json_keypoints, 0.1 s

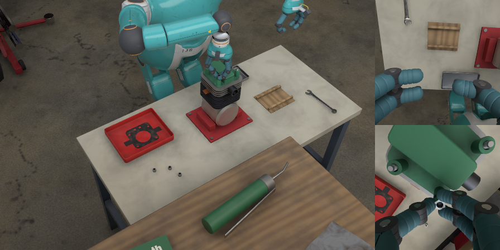R 433 -98 301, -1 0 -100, 77 64 0, 1, tips 0 -10 145, 12 7 146, -12 8 146. L 423 248 351, 1 0 -100, -1 -100 0, 32, tips 0 25 129, 12 -24 130, -12 -24 130. Base. Camera 1367 -857 1374, -55 37 -75, 56 83 -1
{"right": {"points": [433.7, -98.3, 420.9, 425.1, -104.6, 300.9, 441.0, -91.4, 300.8], "thumb": [0.0, -10.1, 145.4], "index": [11.5, 7.4, 146.4], "middle": [-11.5, 8.0, 146.2]}, "left": {"points": [421.7, 248.1, 471.5, 422.4, 221.9, 351.5, 423.0, 273.9, 351.5], "thumb": [0.0, 25.4, 129.3], "index": [11.5, -23.7, 130.2], "middle": [-11.5, -23.8, 130.5]}, "base": [0.0, 0.0, 0.000]}

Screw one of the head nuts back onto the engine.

{"right": {"points": [432.7, -96.3, 421.0, 422.4, -98.3, 301.0, 442.0, -94.3, 300.9], "thumb": [0.0, -2.3, 142.3], "index": [11.5, 3.1, 144.9], "middle": [-11.5, 1.1, 143.5]}, "left": {"points": [421.8, 248.2, 471.4, 422.5, 222.1, 351.5, 423.1, 273.9, 351.4], "thumb": [0.0, 25.5, 129.5], "index": [11.5, -24.2, 129.9], "middle": [-11.5, -23.9, 130.4]}, "base": [-0.1, -0.2, 0.000]}
